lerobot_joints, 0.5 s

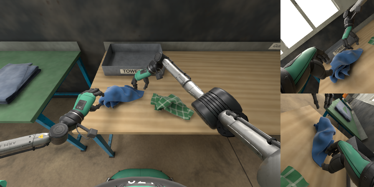R joints 62 3 -41 40 71 -75 -72, 589 -1 49, 0 2 -100, 3 100 2, 36, tips 15 21 124, 21 72 125, 4 73 125, -12 74 122, -28 75 109. L joints 34 79 -75 131 -51 -45 115, 443 199 111, 65 -17 -74, -72 19 -67, 33, tips 14 -22 125, 21 -71 125, 4 -71 125, -12 -71 122, -27 -74 109. Torso joints 291. Base. Head 0 45. Camera 114 0 543, 65 0 -76, 0 -100 0
{"right_j1.pos": 61.9, "right_j2.pos": 3.0, "right_j3.pos": -41.0, "right_j4.pos": 39.5, "right_j5.pos": 70.8, "right_j6.pos": -74.5, "right_j7.pos": -71.7, "right_grip.pos": 38, "right_thumb_x.pos": 14.8, "right_thumb_y.pos": 21.0, "right_thumb_z.pos": 124.4, "right_index_x.pos": 20.6, "right_index_y.pos": 72.3, "right_index_z.pos": 125.4, "right_middle_x.pos": 4.0, "right_middle_y.pos": 72.6, "right_middle_z.pos": 125.3, "right_ring_x.pos": -12.5, "right_ring_y.pos": 73.7, "right_ring_z.pos": 121.7, "right_little_x.pos": -27.8, "right_little_y.pos": 75.4, "right_little_z.pos": 109.0, "left_j1.pos": 33.5, "left_j2.pos": 79.2, "left_j3.pos": -75.1, "left_j4.pos": 130.7, "left_j5.pos": -50.7, "left_j6.pos": -44.6, "left_j7.pos": 115.0, "left_grip.pos": 35, "left_thumb_x.pos": 14.4, "left_thumb_y.pos": -22.5, "left_thumb_z.pos": 124.7, "left_index_x.pos": 20.9, "left_index_y.pos": -70.7, "left_index_z.pos": 125.2, "left_middle_x.pos": 4.1, "left_middle_y.pos": -71.0, "left_middle_z.pos": 125.4, "left_ring_x.pos": -12.4, "left_ring_y.pos": -71.2, "left_ring_z.pos": 121.7, "left_little_x.pos": -27.3, "left_little_y.pos": -73.8, "left_little_z.pos": 109.1, "t1.pos": 291.1, "forward.pos": 0.0, "left.pos": 0.0, "turn_left.pos": 0.0, "pan.pos": 0.1, "tilt.pos": 44.8}

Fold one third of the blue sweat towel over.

{"right_j1.pos": 61.5, "right_j2.pos": 2.5, "right_j3.pos": -41.0, "right_j4.pos": 38.1, "right_j5.pos": 70.7, "right_j6.pos": -73.6, "right_j7.pos": -72.9, "right_grip.pos": 38, "right_thumb_x.pos": 14.8, "right_thumb_y.pos": 20.7, "right_thumb_z.pos": 124.5, "right_index_x.pos": 20.7, "right_index_y.pos": 72.6, "right_index_z.pos": 125.6, "right_middle_x.pos": 4.0, "right_middle_y.pos": 72.3, "right_middle_z.pos": 125.2, "right_ring_x.pos": -12.5, "right_ring_y.pos": 73.5, "right_ring_z.pos": 121.7, "right_little_x.pos": -27.8, "right_little_y.pos": 75.2, "right_little_z.pos": 109.0, "left_j1.pos": 35.1, "left_j2.pos": 75.0, "left_j3.pos": -79.2, "left_j4.pos": 124.8, "left_j5.pos": -56.2, "left_j6.pos": -44.8, "left_j7.pos": 119.4, "left_grip.pos": 35, "left_thumb_x.pos": 14.6, "left_thumb_y.pos": -22.2, "left_thumb_z.pos": 124.8, "left_index_x.pos": 20.9, "left_index_y.pos": -70.8, "left_index_z.pos": 125.2, "left_middle_x.pos": 4.1, "left_middle_y.pos": -70.8, "left_middle_z.pos": 125.3, "left_ring_x.pos": -12.5, "left_ring_y.pos": -71.2, "left_ring_z.pos": 121.8, "left_little_x.pos": -27.2, "left_little_y.pos": -74.1, "left_little_z.pos": 108.9, "t1.pos": 290.7, "forward.pos": -0.1, "left.pos": 0.0, "turn_left.pos": 0.0, "pan.pos": 0.0, "tilt.pos": 44.8}
